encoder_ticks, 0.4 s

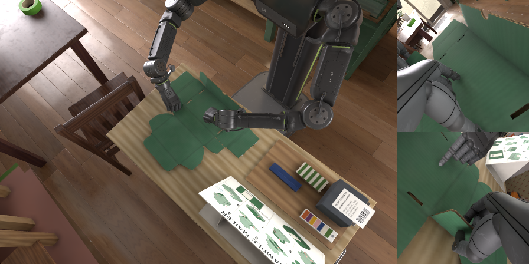R joints 58 31 -68 69 92 -57 -67, 584 -108 32, 18 -1 -98, 3 100 0, 0, tips 14 30 91, 16 44 93, 5 37 62, -8 34 55, -18 33 50. L joints 50 31 -67 85 84 -61 -50, 490 54 10, 1 1 -100, 0 100 1, 62, tips 12 11 103, 13 -91 103, 5 -37 62, -8 -33 56, -18 -33 50. Torso joints 730. Base. Camera 779 454 1071, -17 -36 -92, -75 65 -11
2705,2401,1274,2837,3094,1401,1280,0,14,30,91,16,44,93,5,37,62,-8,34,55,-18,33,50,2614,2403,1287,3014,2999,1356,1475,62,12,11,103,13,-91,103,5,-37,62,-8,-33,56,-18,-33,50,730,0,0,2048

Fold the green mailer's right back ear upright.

2678,2482,1279,3003,3074,1419,1259,0,18,49,78,21,25,76,5,37,59,-9,34,53,-18,33,48,2602,2398,1288,2994,3008,1366,1450,47,12,6,104,14,-94,101,5,-37,62,-9,-33,55,-17,-33,51,729,0,0,2048
